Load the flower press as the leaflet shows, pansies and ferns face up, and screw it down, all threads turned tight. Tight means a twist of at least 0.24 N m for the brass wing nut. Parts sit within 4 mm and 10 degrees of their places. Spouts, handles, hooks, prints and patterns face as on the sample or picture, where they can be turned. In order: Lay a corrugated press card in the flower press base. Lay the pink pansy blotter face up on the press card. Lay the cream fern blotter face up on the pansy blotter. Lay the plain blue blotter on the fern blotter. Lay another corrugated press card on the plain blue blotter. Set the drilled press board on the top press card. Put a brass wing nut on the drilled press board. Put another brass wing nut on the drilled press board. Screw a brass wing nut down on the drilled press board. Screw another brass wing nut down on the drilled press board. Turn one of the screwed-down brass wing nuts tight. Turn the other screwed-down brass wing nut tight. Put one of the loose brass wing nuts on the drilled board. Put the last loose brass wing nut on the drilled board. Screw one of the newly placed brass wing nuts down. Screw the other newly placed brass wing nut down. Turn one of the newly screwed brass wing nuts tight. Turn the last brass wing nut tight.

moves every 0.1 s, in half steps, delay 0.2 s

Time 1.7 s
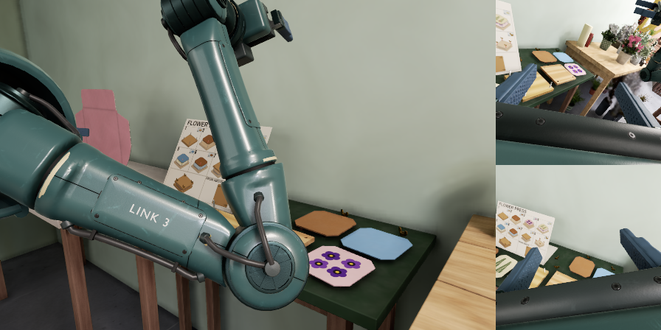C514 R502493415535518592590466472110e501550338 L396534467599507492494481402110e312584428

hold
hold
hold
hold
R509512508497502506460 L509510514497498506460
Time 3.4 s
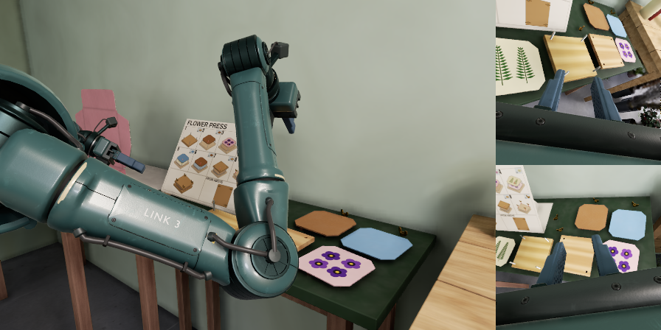C514 R514532435531563571591502459037e499556349 L429567495585553504527463411038e327581459

R473592532480512530500e491508516 L586536476484486532500e604484521
R464592527480512530500 L579532462484488532500e602482511
R457588523481510529500e488514516 L574526454484488532500e601480504
R450588519481510529500e489510512 L566520444484486532500e597476496
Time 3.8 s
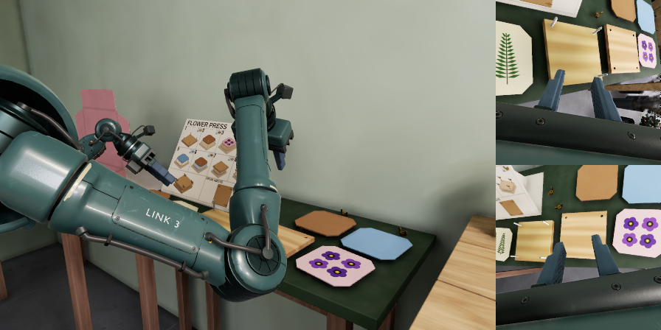C514 R509552443520579558585515450037e496560354 L448576492569573504545462419038e348578465

R448584514481512529500 L559516435485488530500e586468499
R444578513483512530500 L549510431485490530500e570460508
R447568510484510526500 L538508434487490529500e558456514
R459550506488506519500 L527504448491492519500e539462512
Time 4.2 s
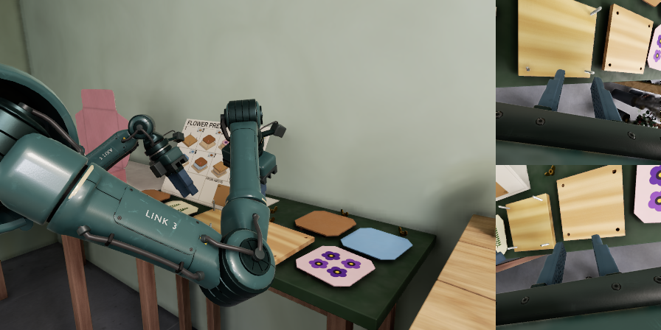C514 R498571446506589544576525440037e493563358 L462580479549587501561466429038e369572466

R473532502492504512500e496502502 L516502466495496511500e523472511
R487514502496502507500e504496498 L508500483497498506500e510484507
R497504500
hold
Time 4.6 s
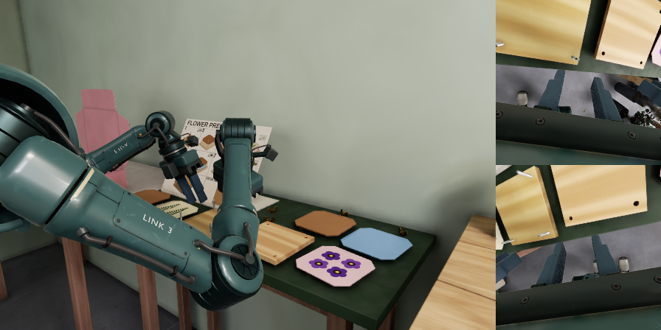C514 R490581447496593537570529434037e489567361 L467581469537593498570471434038e379564468

hold
R500498500
Le491484519
L501500499e483462539
Le482452543
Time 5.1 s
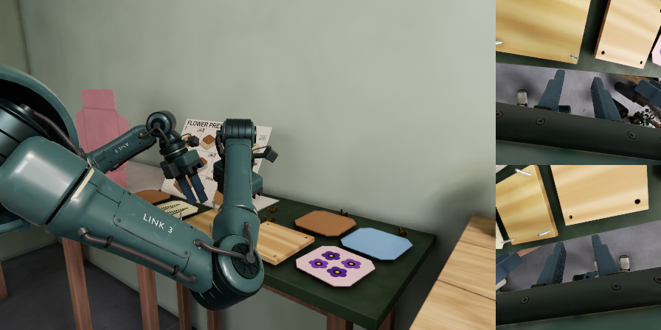C514 R490581447495593537570529434037e489567361 L467581469537593498570471434038e379563468

Le484450540
L500500497497502500500e486450536
Le488446533
Le491442530
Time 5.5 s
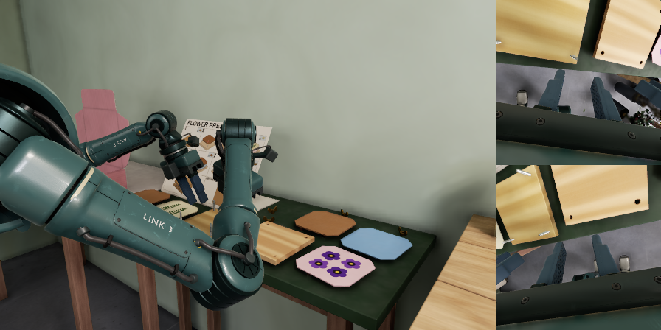C514 R490581447495593537570529434037e489567361 L467581469537593499570471435038e375554477

L499500499e494444524
Le498462514
L500500500500500500500
L500500500
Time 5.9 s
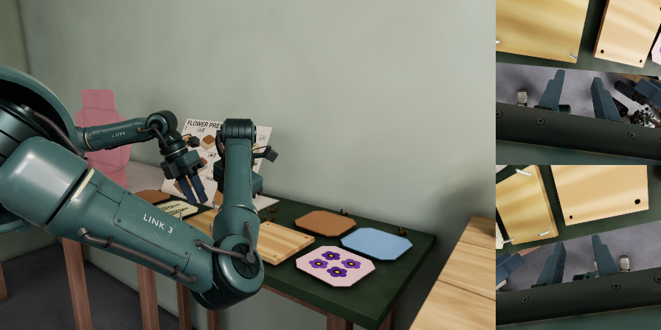C514 R490581447495593537570529434037e489567361 L467581469537593498570471435038e373542483

hold
hold
Re513490493
Re531470482
R500498500e539454476
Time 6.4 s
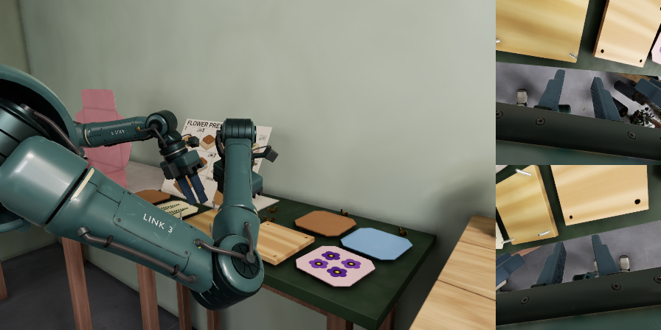C514 R490581447495593537570529434037e489567361 L467581469537593498570470435038e373540484

Re540446478
Re536446479
R499500501e533446482
Re529446486
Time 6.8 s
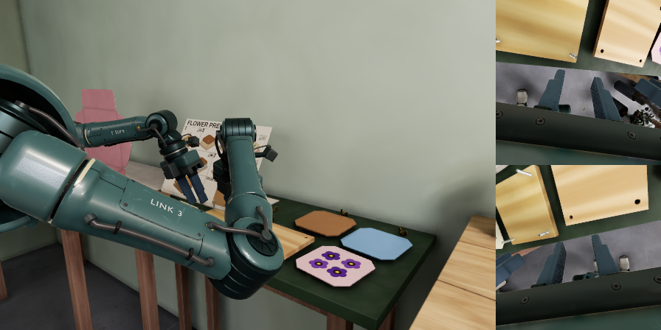C514 R490581447496593536570529434037e497558357 L467581469537593498570470435038e373540484

Re526444486
Re522444488
R500498500501500501500e520444491
Re517444494
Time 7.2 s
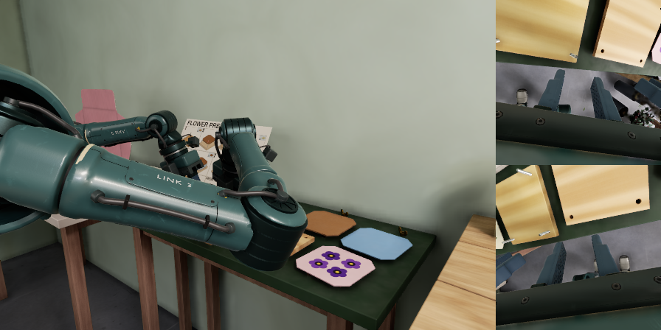C514 R490581448496593536570529434037e503546354 L467581469537593498570471435038e373540484

Re513450495
hold
hold
hold
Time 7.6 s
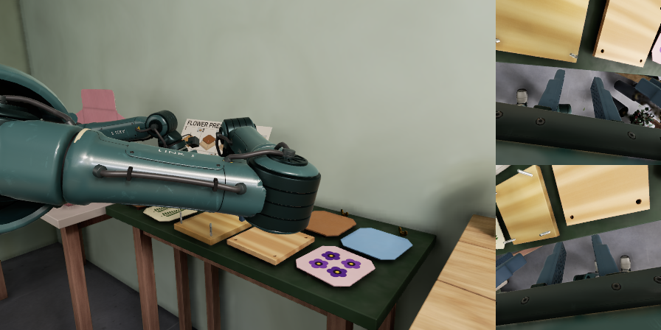C514 R490581447495593537570529434037e507534353 L467581469537593498570471435038e373540484

hold
B502499500
B509495500
B520490500
B531485500
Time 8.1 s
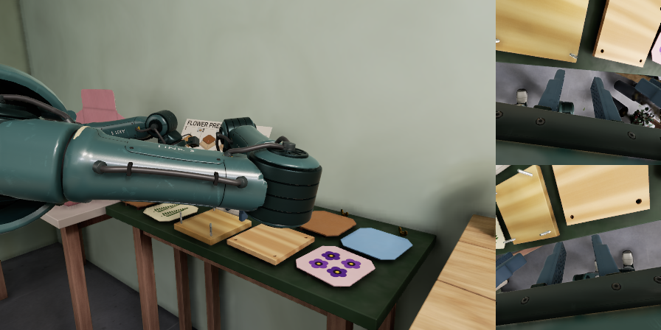C514 R490581447495593537570529435037e507533353 L467581469537593498570470435038e373540484

R503504503 B541480500
B548476500
B553473501
B555472501
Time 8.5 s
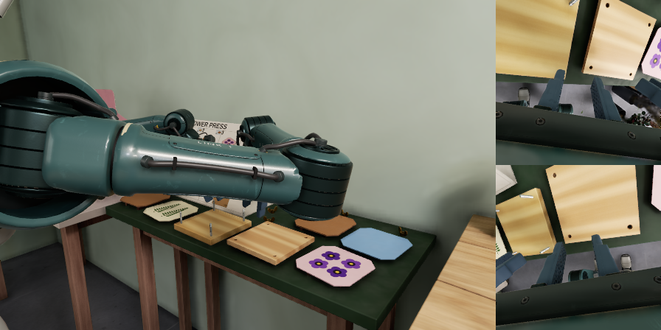C514 R503581453496593537570529435037e520533358 L480581475537593498570470435038e386540490

B556472500
B555473500
B551474500
B545477500
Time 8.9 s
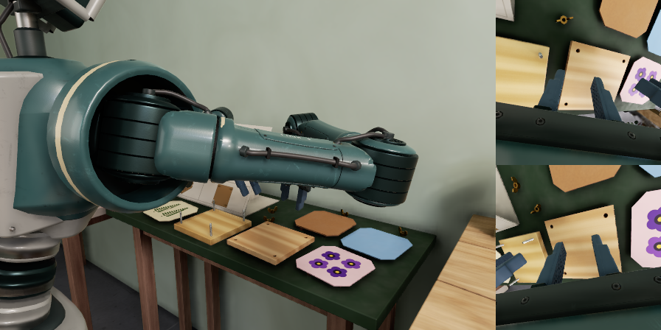C514 R528581464495593537570529435037e545533369 L505581486537593498570471435038e411540500

B537482500
B527487501
B516492501
hold
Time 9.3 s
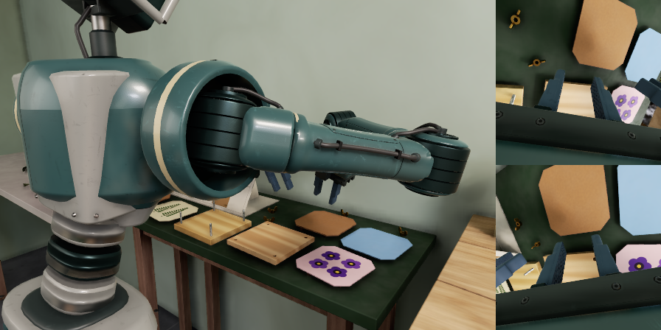C514 R549581473495593537570530435037e566533378 L526581495537593498570471435038e432540509

hold
hold
hold
hold
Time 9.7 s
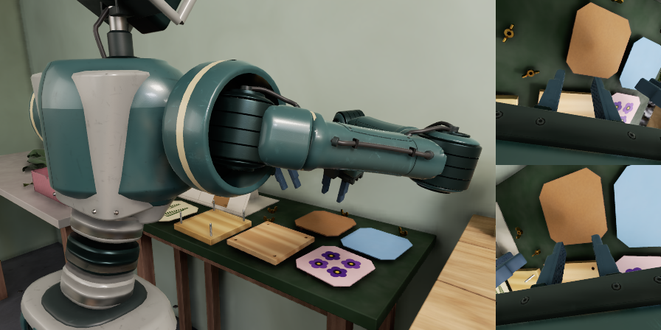C514 R553581475495593537570529435037e570533380 L529581497537593498570471435038e436540511

hold
R501500501 L501500501
R511508505 L513508504
R523518511500502500500 L530518506500502500500
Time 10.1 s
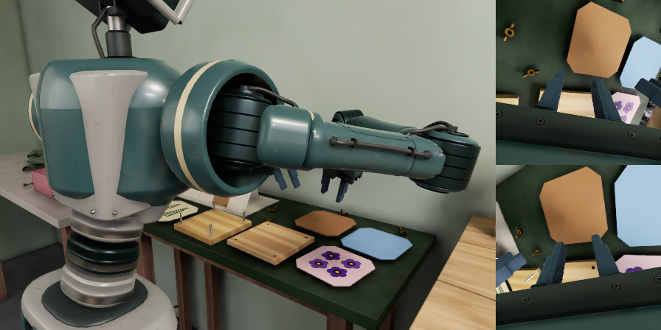C514 R552581475495593537570529435037e570533380 L529581497537593498570471435038e436540511

R539530517500504500500 L548532513500504500500
R549540521 L560540515
R546548519500502500500 L556548514500502500500
R537550516 L544552512
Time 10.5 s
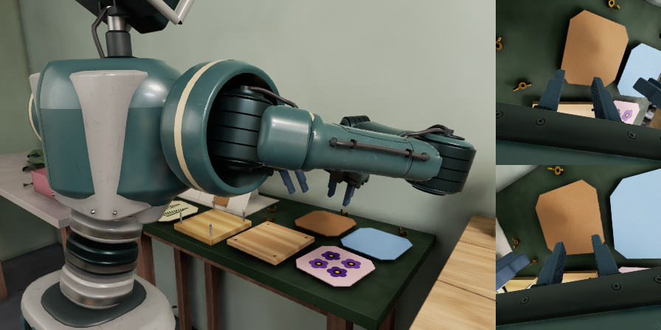C514 R559586478496593537569529434037e570535381 L537586499537593497569471433038e441541508

R523542511501502499500 L529542508
R513530504 L516530504
R506514503 L504516501
R501504501
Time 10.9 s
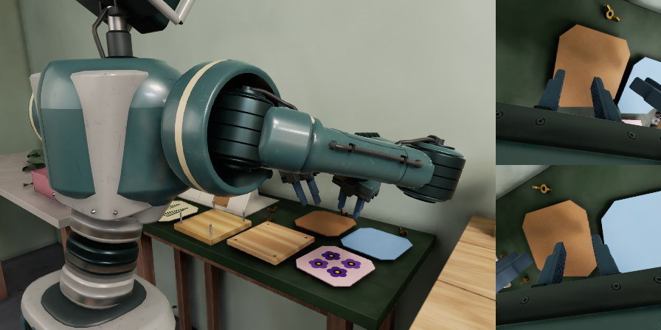C514 R566596481496593537568530433037e568539384 L546596501537593497568471433038e450544502

hold
L500500500
R499502499 L501502501
R493510499 L496510507
R487518502497498500500 L492518512499500499500
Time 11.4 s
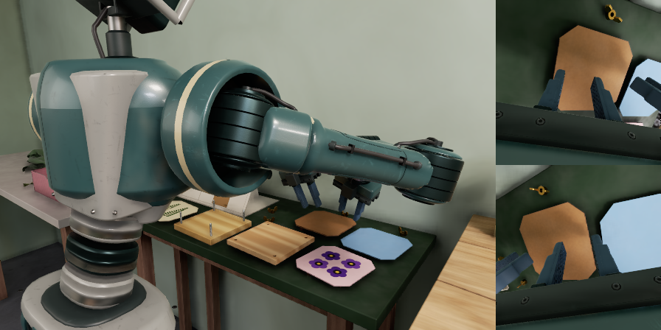C514 R566597481497593537568529433037e568540385 L546597501537593497568471433038e450545501

R486524503 L492524514
R490526502 L493526513
R496526499500498500500 L497526506
R497522500 L500522500
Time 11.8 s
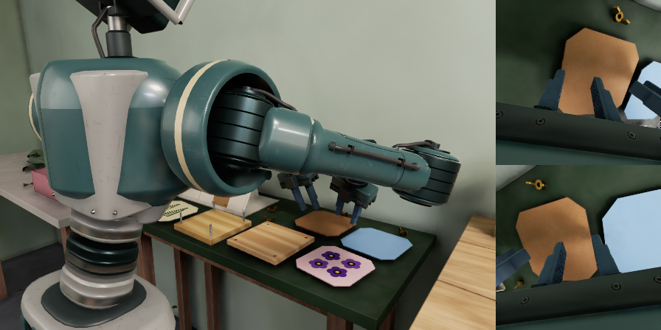C514 R564600481496593536569529433037e567541386 L545601503537593496568470433038e449546501

R499516501 L501518499
R497512503 L503514497
R496508504 L504506496
R495502506 L505502494
